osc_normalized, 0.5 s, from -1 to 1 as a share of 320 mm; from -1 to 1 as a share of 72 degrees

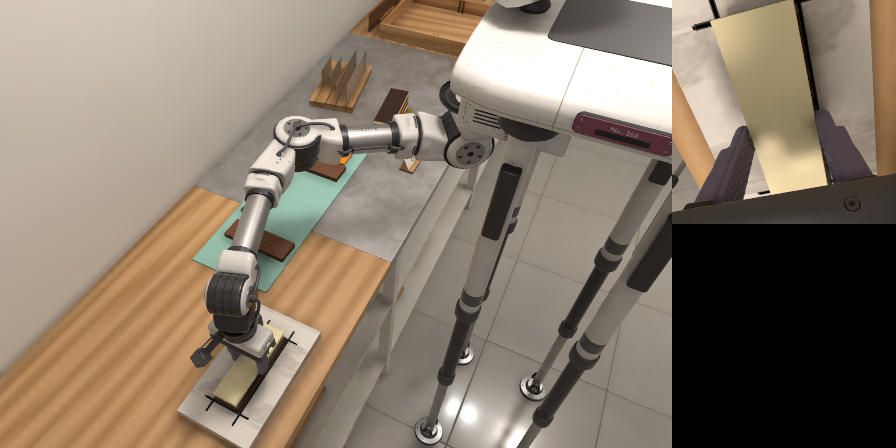R 440 571 59, 0 0 -100, 100 0 0, 50. Base. Camera 46 905 984, 33 -58 -74, -88 -47 -2

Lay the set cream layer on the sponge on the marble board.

[0.000, 0.000, -0.018, 0.000, 0.000, 0.000, 0.10, 0.000, 0.000, 0.000]
